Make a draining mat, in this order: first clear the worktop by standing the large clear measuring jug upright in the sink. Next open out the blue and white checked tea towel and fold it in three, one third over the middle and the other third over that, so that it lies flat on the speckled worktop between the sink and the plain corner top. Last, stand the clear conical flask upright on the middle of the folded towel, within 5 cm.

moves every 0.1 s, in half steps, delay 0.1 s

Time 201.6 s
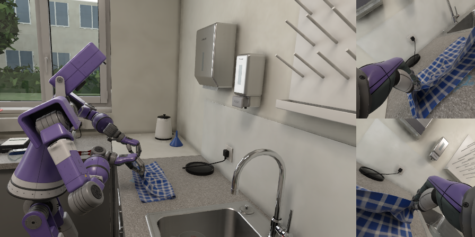C511 R459622532561579507578439509000t513542625i522549625m503548626r488547621e422615453 L441630603528596501404528497000t515455624i522448626m502453624r487453622e351572653

hold
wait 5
R498504498500500502500 L498502498
R494512494 L496506496500500502500
R491520487500500504500 L491514491500500504500
R491528485500500506500 L489518487500500504500
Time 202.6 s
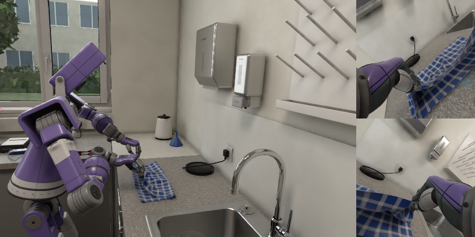C511 R459624532560579507579439509000t513542625i522549625m503548626r488547621e421615452 L441630602528596500404528497000t515455624i522448626m502453624r487453622e351572653

R489532483499500508500 L487522485500500506500
R489534485499500508500 L487522487500500506500
R489534487499500508500e493498487 L487522489502500506500
R491532489499502508500e495498490 L487522491
R492522493500500506500 L491516491500500504500
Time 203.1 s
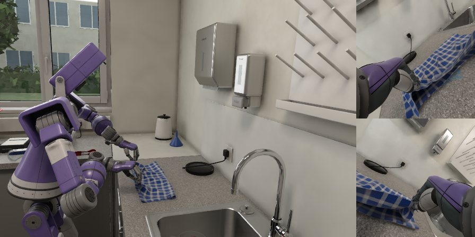C511 R456632528555583507583444510000t513542625i522549625m503548626r488547621e418615447 L437636599523597501403523497000t515455624i522448626m502453624r487453622e352575653

R494514498500500506500 L494510496
hold
R500502500 L498502500
hold
L500500500
hold
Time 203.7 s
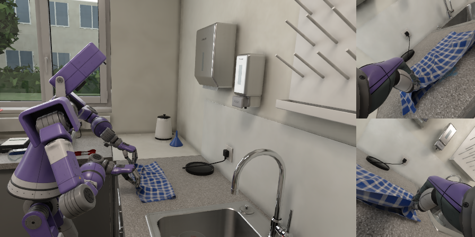C511 R455635527552585506585448509000t513542625i522549625m503548626r488547621e417615446 L436638598522598500402522497000t515455624i522448626m502453624r487453622e353576652

hold
L498502500500498496500
L496502500501496492500
L492504497501492484500e494506498
L490506497504490478500
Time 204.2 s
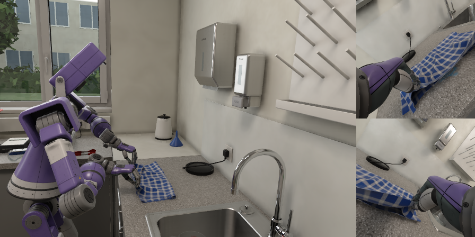C511 R455635527552585506585448509000t513542625i522549625m503548626r488547621e417615446 L435639598525597501403525495000t516455624i522448626m502453624r487453622e352577652

L488508497504490474500
L488510497502488472500
L490508497502486470500
L490510495504486470500
L490512495506486470500
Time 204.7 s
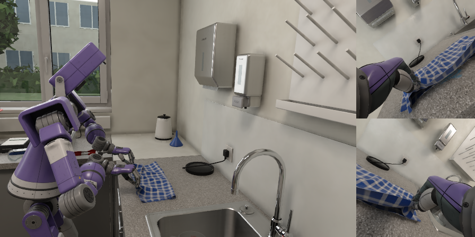C511 R455635527552585506585448509000t513542625i522549625m503548626r488547621e417614446 L433640598547588507413548486000t516455624i522448626m502453624r487453622e350582650

L490512495506488470500
L492512497508488472500
L492512495506488474500
L494510496505490480500
L496506498503494486500
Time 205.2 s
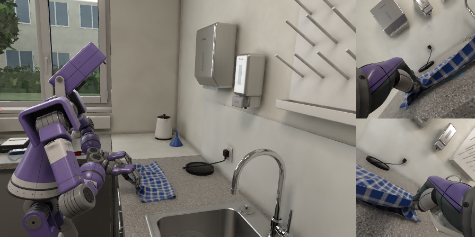C511 R455635527552585506585448509000t513542625i522549625m503548626r488547621e417614446 L432643597565573518429568480000t515455624i522448626m503454624r487453622e349593645

hold
hold
L500500500
hold
hold
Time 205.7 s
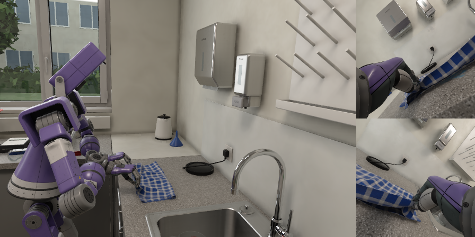C511 R455635527552585506585448509000t513542625i522549625m503548626r488547621e417614446 L431643597568571520432571480000t515455624i522448626m503454624r487453622e349596644

hold
hold
L502500500t504468482
L504498500t503478488i498517492m502501498r500495501
L506498502t501500497i499499498m501489500r499485501
L508498503t500518501i501488500m500481502r500482501
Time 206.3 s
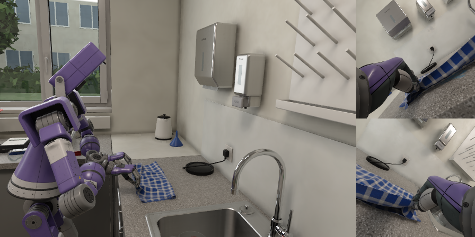C511 R455635527552585506585448509000t513542625i522549625m503548626r488547621e417614446 L432643597568571520432571480000t514455623i519447626m503453624r487450622e350596644

L508498503t501522502i501483499m500478502r501484499
L508498503t500521502i501484499m501485501
L508498503t500508500i500493499m501494500r500495499
L508498503i501499500m500499500e510500503
L506500502t500499500m500501500e510500503
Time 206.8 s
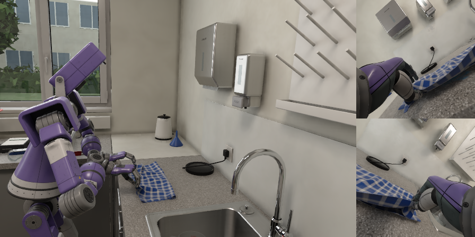C511 R455635527552585506585448509000t513542625i522549625m503548626r488547621e417614446 L434642598568571520432571480032t515477624i521430625m504430625r488431621e350596644

L506504504e506500500
L503506508500498500500t500499500
L501512512
L497512518500496500500
L494506524500494500500
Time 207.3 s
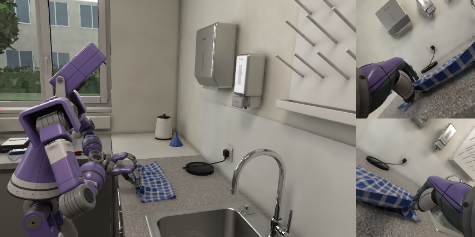C511 R455635527552585506585448509000t513542625i522549625m503548626r488547621e417615446 L435644600568571520433571479030t515476624i521430625m504431625r487430621e351596644

L494500524500492500500
L494500524500492500500
L492500526500492500500
L492500526500492500500
L494498522500492500500
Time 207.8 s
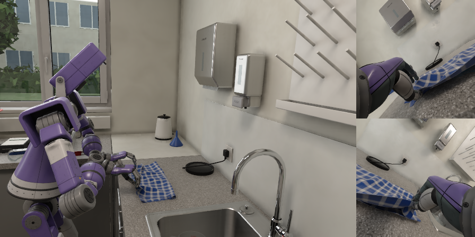C511 R455635527552585506585448509000t513542625i522549625m503548626r488547621e417615446 L433644606566571525434571474030t515476624i521430625m504431625r487430621e349594645

L497498516
hold
hold
hold
L498498504
L497496510
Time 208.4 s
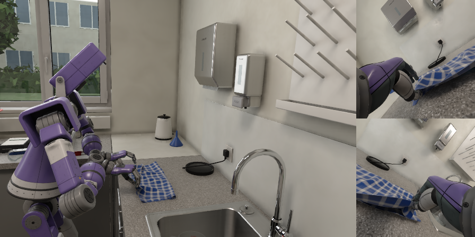C511 R455635527552585506585448509000t513542625i522549625m503548626r488547621e417615446 L432644609566571527435571473030t515476624i521430625m504431625r487430621e348593646

L497494514
L497494512
L497496508
hold
hold
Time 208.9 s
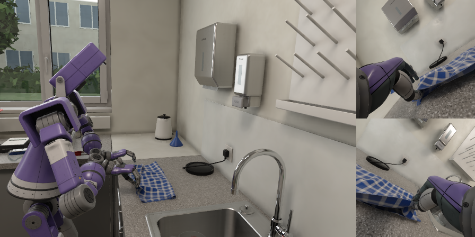C511 R455635527552585506585448509000t513542625i522549625m503548626r488547621e417615446 L432643611566571527435571473030t515476624i521430625m504431625r487430621e347590647

hold
L498500500t500496500i500504500m500505500r500505500
hold
L496498500t500496500m500505500r500505500
L496498500t500496500i500504500m500505500r500505500
L496500500m500505500r500505500
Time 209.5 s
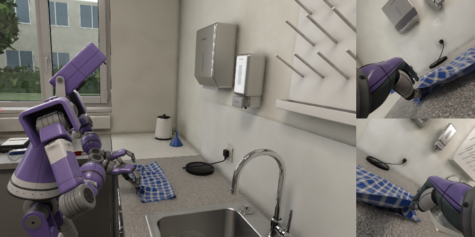C511 R455635527552585506585448509000t513542625i522549625m503548626r488547621e417615446 L431643612566571527435571473021t515472624i521434625m504436625r487436621e347590647

L496502500t500496500i500504500m500505500r500505500
L496502498t500496500i500504500m500505500r500505500
L494504498t500496500i500504500m500505500r500505500
L494504498t499496500i500504500m500505500r500505500
L496504500t499496500i500504500m500505500r500505500
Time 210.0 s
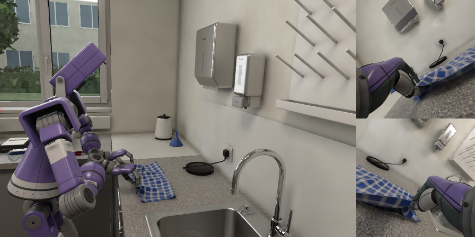C511 R455635527552585506585448509000t513542625i522549625m503548626r488547621e417615446 L430643611566571527435571473008t516466624i521441625m504444625r487444622e346590647

L498502498t500496500i500504500m500505500r500505500
L498502498t500496500i500504500m500505500r500505500
L498502500t500496500i500505500m500505500r500505500
Lt500495500i499505500
Lt500493500i499506499
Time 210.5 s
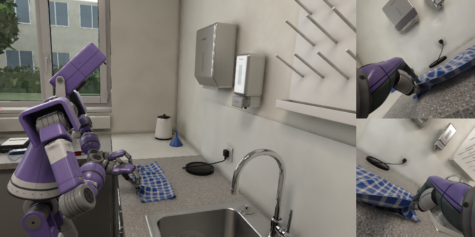C511 R455635527552585506585448509000t513542625i522549625m503548626r488547621e417615446 L429644611566571527435571473000t515462625i522446626m504450626r487452622e346591647

Lt500495500i500507499
Lt501489496i500506498m500506497
Lt502476490i499514494m501509495
Lt504465483i497518491m501512493
Lt504464482i497518491
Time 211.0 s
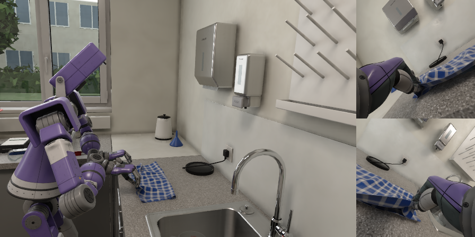C511 R455635527552585506585448509000t513542625i522549625m503548626r488547621e417615446 L429644611566571527435571473000t515461625i523450625m504452626r487453622e346591647

Lt503465483
hold
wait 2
R500500500500498498500 L500494498
R502498500500498496500 L502488498500502500500
R502496500500496494500 L504478500500506500500
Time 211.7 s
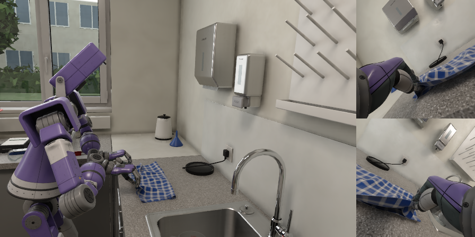C511 R455635527553585507584447510000t513542625i522549625m503548626r488547621e417615446 L429644611566571527435571473000t515459625i522448626m508452626r487453622e346590647

R504494500501494492500 L506470500500510500500
R504492500501492490500 L506466498500512500500
R504492500503494490500 L506466498500510500500
R504494500503496492500 L506474500500508500500
R502496500500496494500 L504482500
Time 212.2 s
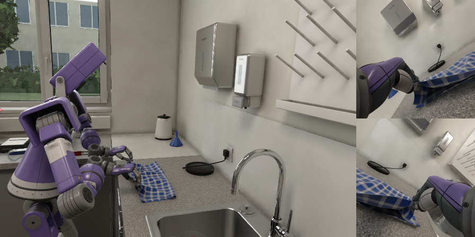C511 R456633527558581510580441513000t513542625i522549625m503548626r488547621e417613444 L431636610567571522433571478000t515459625i522448626m508452626r487453622e344584649

R502498500 L502492500
hold
hold
hold
hold
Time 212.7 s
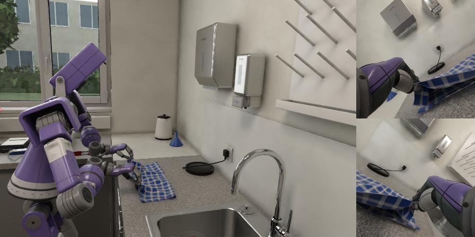C511 R456633527560579511578439515000t513542625i522549625m503548626r488547621e417612443 L431634610568571520432571479000t515459625i522448626m508452626r487453622e343582650

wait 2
R504492502500498498500 L504492500500502498500
R510482503502496494500 L512482503
R520466503503494490500 L522468506502500496500
R528454506503492486500 L528456508
R532448508503490484500e525474490 L534448508502500496500
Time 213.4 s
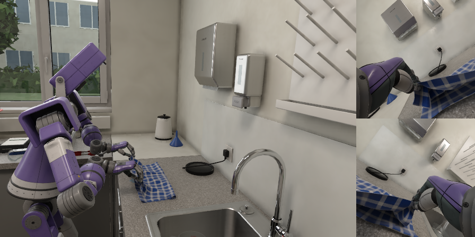C511 R459628528564576514574435516000t513542625i522549625m503548626r488547621e418611442 L434629611569569521434572480000t515459625i522448626m508452626r487453622e344581650

R534446508505490484500e525470490 L535444508500500494500
R537446509505492484500e524472494 L539446511500500494500
R543446511503494486500 L543446511502500494500
R547450513503496490500 L547452513502500494500e522490504
R553452516503498492500 L551454516503500492500
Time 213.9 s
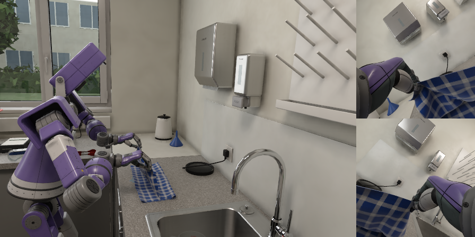C511 R469614531572567521564425519000t513542625i522549625m503548626r488547621e424604440 L445615614572566522437575481000t515459625i522448626m508452626r487453622e346577652

R555454516503500492500 L555454516503500492500
R555458516502500494500 L555458516501500492500
R557462516502500494500 L559460518501500492500
R559468518502500494500e529484518 L559470518502500494500
R561474518 L561474518
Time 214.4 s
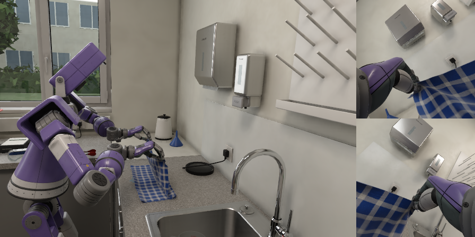C511 R484603535575562522560422517000t513542625i522549625m503548626r488547621e431600444 L459604618576561522442579482000t515459625i522448626m508452626r487453622e352577652

R563478518500500496500 L563478518502500496500
R561484518500498496500 L561484518
R559490518 L559490518500500496500e538506495
R553500516502500498500 L553500516
R549512515e513498521 L549510513
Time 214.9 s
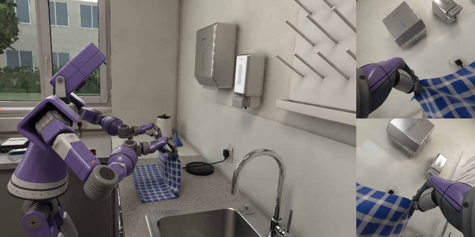C511 R500598540577560523557420517000t513542625i522549625m503548626r488547621e437598449 L475600623578558523444581483000t515459625i522448626m508452626r487453622e362579651

R545518513500500498500e511498519 L543518513
R539518511 L539518513
R530516508 L530516508
R520508505 L520510505
R508504503
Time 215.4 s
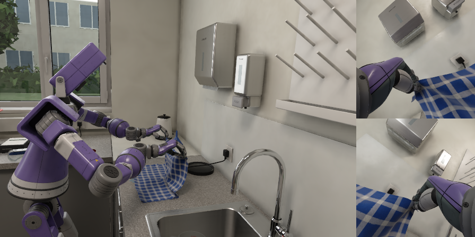C511 R510602543577559523557419517000t513542625i522549625m503548626r488547621e439598454 L485604626578558523444581483000t515459625i522448626m508452626r487453622e369583648

hold
R500500500 L500500500
hold
hold
hold
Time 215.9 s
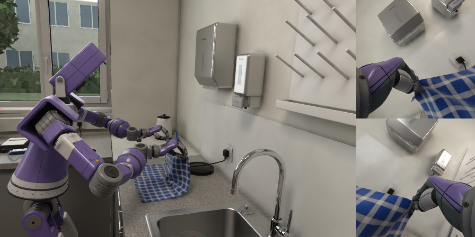C511 R511603543577559523557419517000t513542625i522549625m503548626r488547621e440598454 L486604626578558523444581483000t515459625i522448626m508452626r487453622e370583648

hold
hold
hold
hold
hold
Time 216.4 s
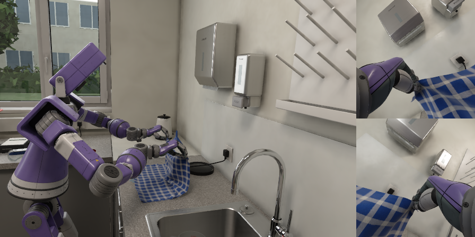C511 R511603543577559523557419517000t513542625i522549625m503548626r488547621e440598454 L486604626578558523444581483000t515459625i522448626m508452626r487453622e370583648

hold
hold
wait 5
R494496498 L494496500
R486490495 L486492497
R475484490 L472484496
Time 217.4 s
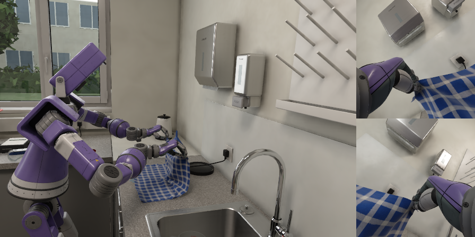C511 R510602543577559523557419517000t513542625i522549625m503548626r488547621e440598454 L485604626578558523444581483000t515459625i522448626m508452626r487453622e370583648

R465480488 L462480493
R455484485500500502500 L455482491500500502500
R449494482e490494475 L449492486
R443504480498500504500 L445502484500500504500
R439512480498500504500 L441512482498500506500
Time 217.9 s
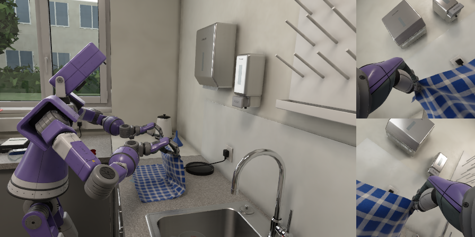C511 R499599539577560523557420517000t513542625i522549625m503548626r488547621e437597449 L474600624577559523443581483000t515459625i522448626m508452626r487453622e363580651

R435516481498500506500 L437516482498500506500
R435520481498500506500 L437520482498500506500
R437522482500500506500 L439522482498500506500
R441528482500500506500e479508483 L443526484500500506500e472484504
R443534484497500508500e479508485 L443532484500500506500
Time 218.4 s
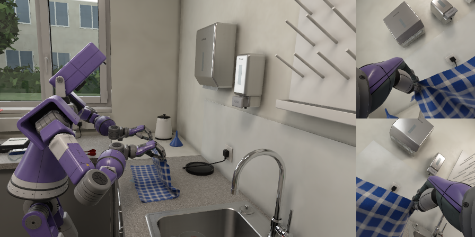C511 R483604534574564522561423518000t513542625i522549625m503548626r488547621e432599443 L458605619574564522439577481000t515459625i522448626m508452626r487453622e353577652

R447538484497500508500e477512486 L447536484498500506500
R449542484498500506500e475514486 L451542485497500508500
R449544484498500506500 L453544485497500508500
R455544487498500506500 L455544487498500506500
R459548489497500508500 L459546489498500506500
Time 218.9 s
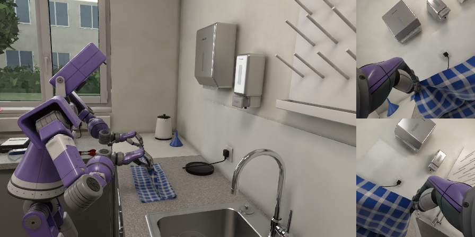C511 R469614530570568521566427519000t513542625i522549625m503548626r488547621e425602439 L445615615570568521435573480000t515459625i522448626m508452626r487453622e347575652

R463552489498500506500 L465550490498500506500
R469552490498500506500 L471550490500500506500
R470552492498500506500 L473550490500500506500
R472550492498500506500e482508497 L472550492498500506500
R476548494e486506497 L476548494498500506500
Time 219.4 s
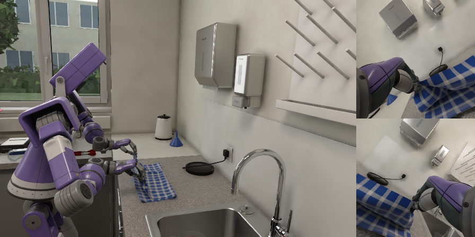C511 R460628527566573519570431521000t513542624i522549625m503548626r488547621e418606437 L436628612567572520431570479000t515459625i522448626m508452626r487453622e344578651

R482546495500500504500 L484544495
R486544495 L488542495500500504500
R490538497500500502500 L490536497
R492528497500500502500 L492526499
R494518500 L494518500
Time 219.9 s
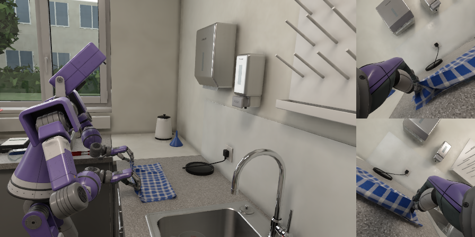C511 R456639526564574519571433521000t513542624i522549625m503548626r488547621e414608436 L432639611565574519429568479000t515459625i522448626m508452626r487453622e344583650

R498508500
R500504500
L500500500
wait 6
R504490500 L504492500
R510478503500500498500 L510480503500500498500
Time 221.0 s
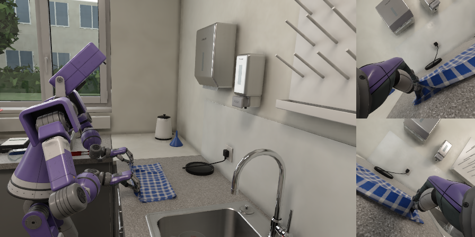C511 R455640526564574519571433521000t513542624i522549625m503548626r488547621e414609437 L431641611565574519429567478000t515459625i522448626m508452626r487453622e344584649

R520460505500500496500 L518462505500500496500
R528448508502500494500e524486502 L524450508502500494500
R532438508502500494500 L527440510502500494500
R534434508503500492500 L529438510502500494500
R535434508503500492500 L531436510503500492500
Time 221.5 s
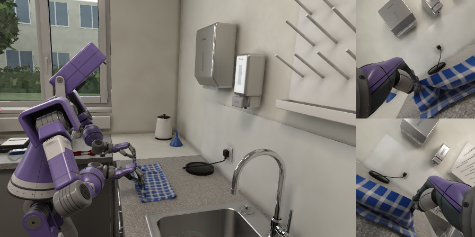C511 R460630527567572520569431520000t513542624i522549625m503548626r488547621e418606437 L436630612567571520432570479000t515459625i522448626m508452626r487453622e344580651

R539434511503500492500 L535436512501500492500
R545438513500500494500e535480510 L541440513501500492500
R551442514500500494500 L549442515502500494500
R557444516502500494500 L555444516502500494500
R557448516502500494500 L557448516502502494500e526490504
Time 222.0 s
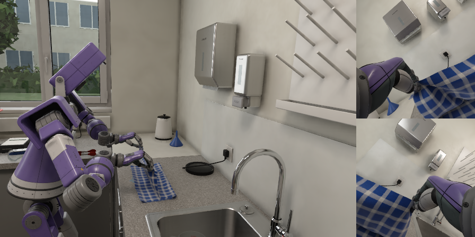C511 R472613530571568521565426519000t513542625i522549625m503548626r488547621e426602439 L446614616571567521436574480000t515459625i522448626m508452626r487453622e346576652

R559452518502500494500 L559452518502500494500
R563458518502500494500 L563458518500500494500
R565466521502500494500e531482520 L565468521500500494500
R567472521 L567472521
R567480521500500496500 L567478521502500496500
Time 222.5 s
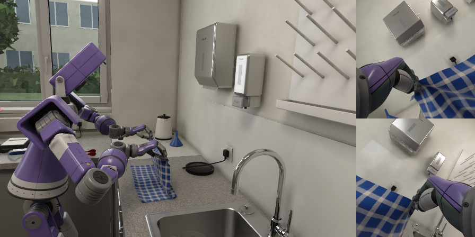C511 R488601535574564522561423518000t513542625i522549625m503548626r488547621e433598444 L462603620574563522440578481000t515459625i522448626m508452626r487453622e354576652

R565486519 L565486519
R557494516 L557496516
R551502514502498498500 L551504516500500498500e537510493
R539512511 L539512513
R524518508500500498500 L524518508
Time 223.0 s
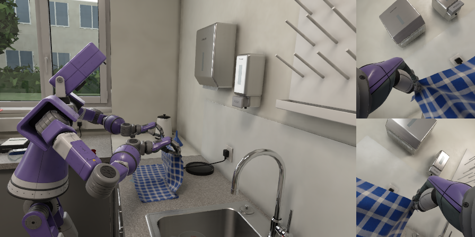C511 R504599540575562522560422518000t513542625i522549625m503548626r488547621e438596450 L478600625576562523441579482000t515459625i522448626m508452626r487453622e364579651

R504522502e498504504 L504522500
R488530497e492506495 L488528495
R478534492 L478534492
R474540492 L476540492
R478538494 L478538494
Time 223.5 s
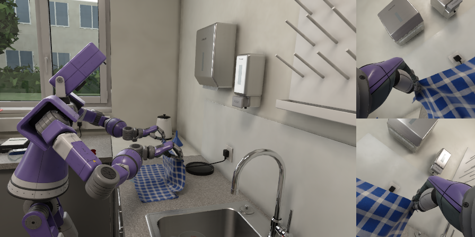C511 R504605540575562522559421518000t513542625i522549625m503548626r488547621e437598450 L479607625576561522441579482000t515459625i522448626m508452626r487453622e365582649

R480538495 L480538495
R484530495 L484530497
R490518497 L490520497
R496510500
hold
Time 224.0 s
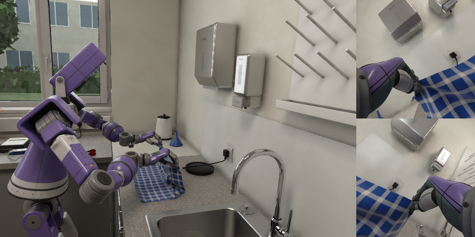C511 R500613539576562522559421517000t513542625i522549625m503548626r488547621e433602449 L474615624576561523442579482000t515459625i522448626m508452626r487453622e362585649

L500500500
hold
hold
hold
hold
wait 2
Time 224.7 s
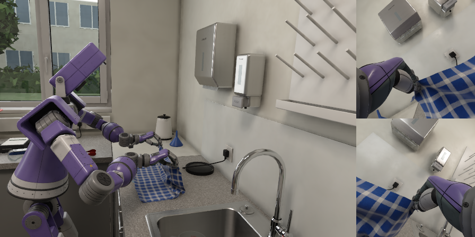C511 R500614539576562522559421517000t513542625i522549625m503548626r488547621e433602449 L474615624576561523441579482000t515459625i522448626m508452626r487453622e362585649

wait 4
R494502498500500502500 L494502498
R486506495 L486504495500500502500
R473512490500500504500 L472508492498500504500
R463516487498500504500e489500485 L463512489498500504500
R457520487498500504500 L457516489498500504500
R457522487498500504500 L457516487500500506500
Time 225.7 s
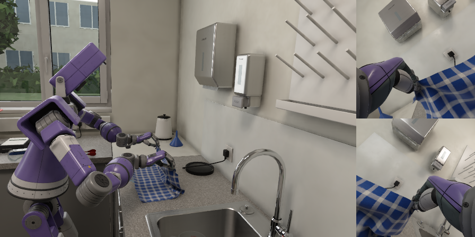C511 R495616537574564522561423518000t513542625i522549625m503548626r488547621e431603447 L469617623575563522440578482000t515459625i522448626m508452626r487453622e359584649

R457522489500500506500 L459518487500500506500
R461518489500500506500 L463518489498500504500e486490505
R470514492 L472516492498500504500e490492503
R480510493498500502500 L482510495
R490502497 L490504497
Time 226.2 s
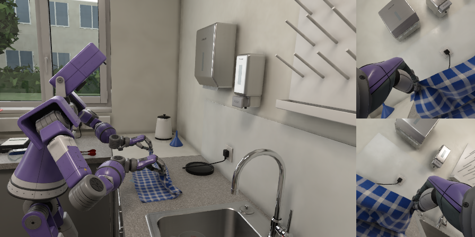C511 R484621534571567521564426519000t513542625i522549625m503548626r488547621e427605443 L459621620572566521437575481000t515459625i522448626m508452626r487453622e354582650

hold
hold
hold
hold
hold
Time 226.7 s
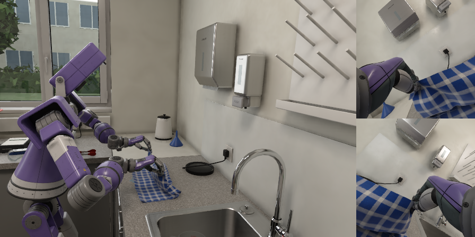C511 R483622534571567521564426519000t513542625i522549625m503548626r488547621e426605443 L458622619572567521436575480000t515459625i522448626m508452626r487453622e354582650

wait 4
R506494500 L504496500
R514484503 L510490503
R524468508500500498500 L518480505500500498500
R531456510502500496500e525482510 L524474506
R537450513 L528470508502500496500
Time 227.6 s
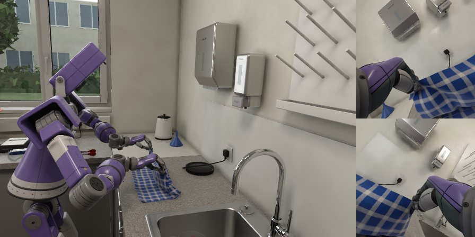C511 R486618534571567521564426519000t513542625i522549625m503548626r488547621e428604444 L460620620572566521437575481000t515459625i522448626m508452626r487453622e354582650

R541450513500500496500 L530468508502500496500
R543454515500500496500 L532470508500500496500
R547458515502500496500 L532472508500500496500
R551462516502500496500 L532476508502500496500
R555466518 L532478506502500496500
